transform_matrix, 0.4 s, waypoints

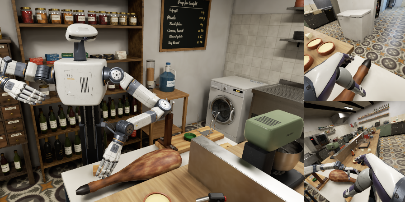R 430 -91 512, -40 72 -56, 81 57 14, 96, tips 16 -12 123, 21 106 124, 4 106 125, -12 107 121, -28 104 102. L 488 182 160, -8 -44 -89, -99 10 4, 96, tips 15 12 123, 21 -105 124, 4 -106 125, -12 -107 122, -28 -105 102. Base. Camera 1395 369 841, -94 5 -34, 5 100 3
right matrix: -0.420 0.813 -0.404 0.430 0.400 0.565 0.722 -0.091 0.815 0.141 -0.562 0.512; gripper: 0.096; thumb: 0.016 -0.012 0.123; index: 0.021 0.106 0.124; middle: 0.004 0.106 0.125; ring: -0.012 0.107 0.121; little: -0.028 0.104 0.102
left matrix: -0.072 -0.994 -0.083 0.488 -0.891 0.102 -0.442 0.182 0.448 0.042 -0.893 0.160; gripper: 0.096; thumb: 0.015 0.012 0.123; index: 0.021 -0.105 0.124; middle: 0.004 -0.106 0.125; ring: -0.012 -0.107 0.122; little: -0.028 -0.105 0.102
base: 0.000 0.000 0.000

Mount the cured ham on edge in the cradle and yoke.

right matrix: -0.420 0.813 -0.404 0.429 0.400 0.565 0.722 -0.091 0.815 0.142 -0.562 0.512; thumb: 0.016 -0.011 0.123; index: 0.021 0.106 0.125; middle: 0.004 0.107 0.125; ring: -0.012 0.106 0.121; little: -0.028 0.103 0.102
left matrix: 0.301 -0.947 0.108 0.495 -0.929 -0.317 -0.193 0.177 0.218 -0.042 -0.975 0.102; middle: 0.004 -0.107 0.125; ring: -0.012 -0.106 0.121
